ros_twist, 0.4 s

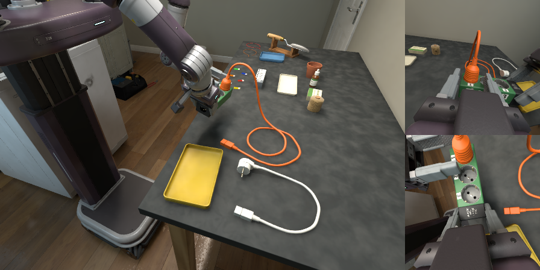R 496 97 976, -12 52 -85, 97 -11 -21, 55. L 496 223 1007, 97 -12 -20, -12 -99 1, 56. Camera 745 -439 1362, -33 68 -65, 90 43 0

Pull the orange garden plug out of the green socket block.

right_twist: {linear: {x: -0.001, y: 0.001, z: -0.001}, angular: {x: 0.00, y: 0.00, z: 0.00}}
right_gripper: {position: 0.044}
left_twist: {linear: {x: 0.056, y: -0.005, z: -0.022}, angular: {x: 0.00, y: 0.00, z: -0.01}}
left_gripper: {position: 0.052}
